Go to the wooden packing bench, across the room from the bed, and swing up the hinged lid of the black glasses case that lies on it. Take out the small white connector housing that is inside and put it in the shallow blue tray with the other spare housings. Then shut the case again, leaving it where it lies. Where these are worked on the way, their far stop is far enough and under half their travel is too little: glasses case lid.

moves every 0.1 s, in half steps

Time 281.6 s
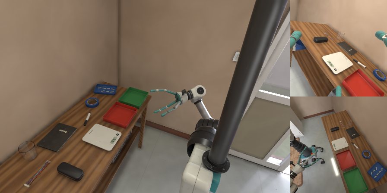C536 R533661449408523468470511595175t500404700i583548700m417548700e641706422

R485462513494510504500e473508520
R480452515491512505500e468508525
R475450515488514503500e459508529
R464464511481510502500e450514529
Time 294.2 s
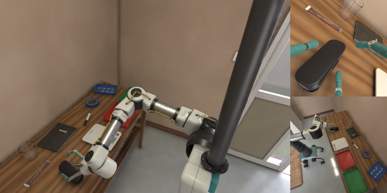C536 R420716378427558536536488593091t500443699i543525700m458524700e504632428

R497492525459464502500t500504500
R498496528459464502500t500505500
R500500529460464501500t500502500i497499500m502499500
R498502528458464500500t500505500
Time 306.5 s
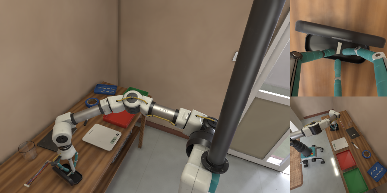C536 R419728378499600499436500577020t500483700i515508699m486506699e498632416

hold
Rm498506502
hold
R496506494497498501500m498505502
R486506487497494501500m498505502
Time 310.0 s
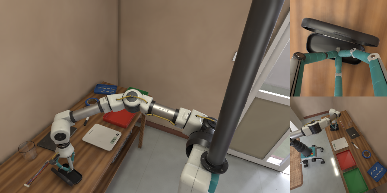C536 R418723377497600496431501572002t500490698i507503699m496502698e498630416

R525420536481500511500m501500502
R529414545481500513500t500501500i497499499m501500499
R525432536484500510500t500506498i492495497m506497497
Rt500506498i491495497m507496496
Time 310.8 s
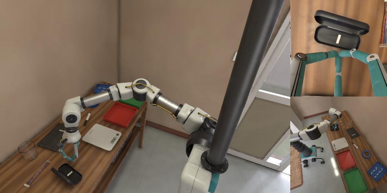C536 R421710383491598485431504572001t500491700i506503700m495502700e507623432

R499510493500498500500t500494500i507504500m492506500
R493532483503496499500t500490499i510506499m489507499
R486552473504492497500t500491500
R484562468505490498500m495503500
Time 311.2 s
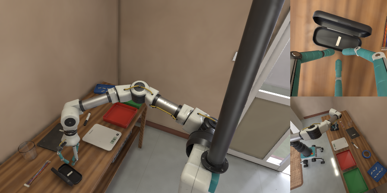C536 R420715381492599486429504570022t500482699i515508699m485508699e506625430

R484560468505490498500
R486552473507492499500
R487544476
R489538477507498499500
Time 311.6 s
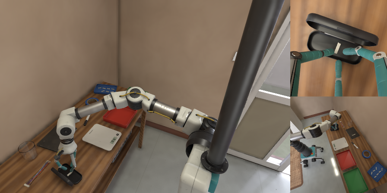C536 R418724377493599489426503567023t500482700i516509699m485509699e502631423

R490534480506498496500
R491528482508500497500
R494520486
hold
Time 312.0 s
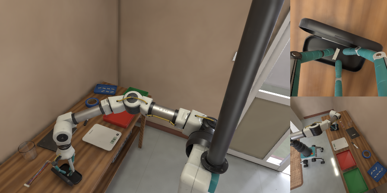C536 R416729375495600492426502567023t500482700i516509699m485509699e499634418

hold
hold
hold
R501504498
R500508500
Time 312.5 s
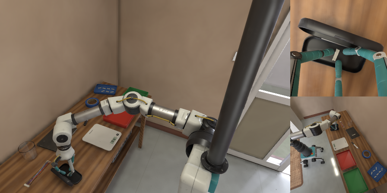C536 R416729375495600492426501567023t500482700i516509699m485509699e498634417

R500512500
R500512500
R501510498
Ri501500501
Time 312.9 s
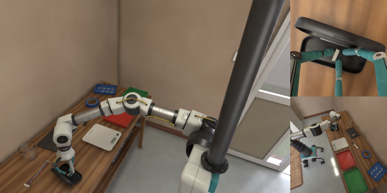C536 R416731375495600492426501567021t500482700i515509699m487508699e498636417

hold
Rm496501501
hold
Ri502500501m495502502
R503502499501500498500t500502500i498499500m499500501
R504502497504500495500t500506498i493495498m505497499
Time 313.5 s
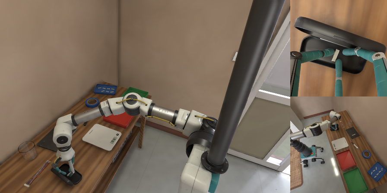C536 R416731375495600493426501567019t500483700i514508700m488508698e498636417

R505502498507500495500t500508498i491494497m507495498
R505502498509500495500t500507498i492495497m507495498
R507500499i496498499m503498500
R504500500
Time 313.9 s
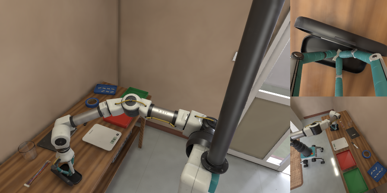C536 R417732375497600497426500567005t500489698i506505697m493505698e497636414

Rm502498500
R502500501501500498500t500504499i497497499m503497499
Rt500505499m503496499
hold
Ri497497499
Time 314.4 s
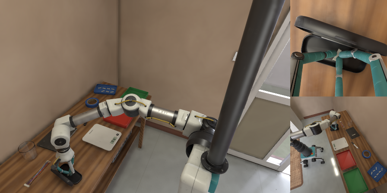C536 R417731375498600497426501567004t500489698i505504697m494505698e497636414

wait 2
R501496498
R501490498
R503482499
R503474499m503497499
R504464502t500501501i499499500m501499500
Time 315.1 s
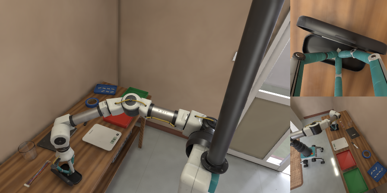C536 R417730375498600497426501567001t500492697i505503697m494503698e497635414

R505454504499500502500t500500501e505468509
R510444511494500504500e516464532
R516432523488500507500t500502500i498499500m502499500
R525420536481500511500
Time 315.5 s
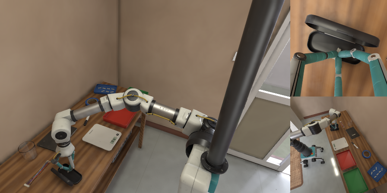C536 R418722377497600495426501567001t500492699i505503698m494503698e499629419

R529414545481500513500t500500501i501501502m499501502
R525432536484500510500t500503501i498499501m502499501
Rm503498501
Rt500505500i496498500m504498500
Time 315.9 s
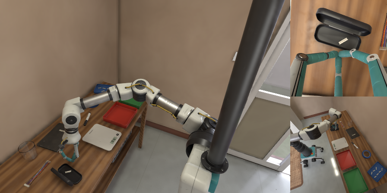C536 R421711383490598486426503567000t500493700i505503700m494503700e507623432

Rt500505498i494497498m506497497
Rt500509497i489494496m511494495
Rt500507497i491495496m509495496
Rt500505498i493496497m507496497
R491508496501512498500t500502499i496497498m504497498
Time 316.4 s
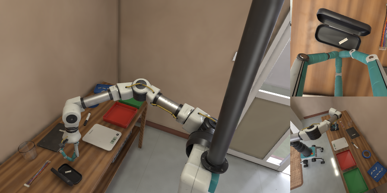C536 R421711383491598485426503567000t500495700i504503700m495503700e507623432

R479520492503524495500t500495499i503501499m498501499
R470532488503536493500t500490500i508504500m492505500
R468538484503542490500t500490500i509505500m491505500
R469538485503544490500
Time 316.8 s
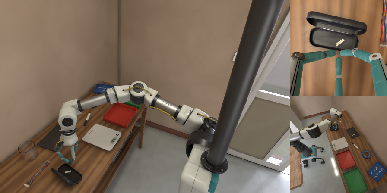C536 R418714382492599487435504576010t500487699i509505699m490506699e504626427

R474538485504546491500t500498500
R478538485503542493500
R484536483505538494500
R488534483505530494500
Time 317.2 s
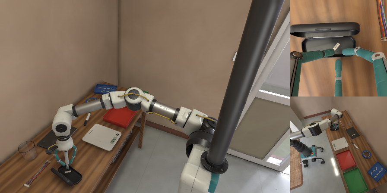C536 R414720380494599490455506589020t500483700i514508700m486508700e500630419

R491534482507524495500
R493534481506520496500
R493530483506518496500
R497522488505514498500
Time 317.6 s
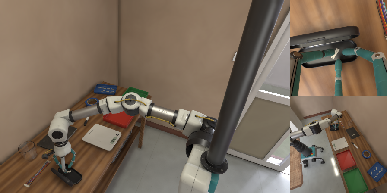C536 R412727378497600494469505595020t500483700i514508700m486508700e497634413

hold
R500506496
R501500498
R501498498500500500500
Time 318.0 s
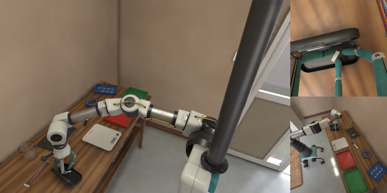C536 R412729377497600496473503596020t500483700i514508700m486508700e496635411

hold
R501498498
R501504498
R501510498500502500500
R499514497
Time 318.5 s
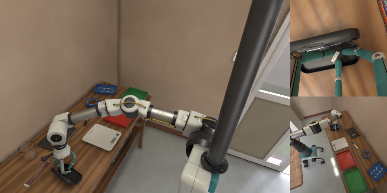C536 R412729377497600495473504596020t500483700i514508700m486508700e496636411

R499512497
hold
R502504496
hold
Rm500501500
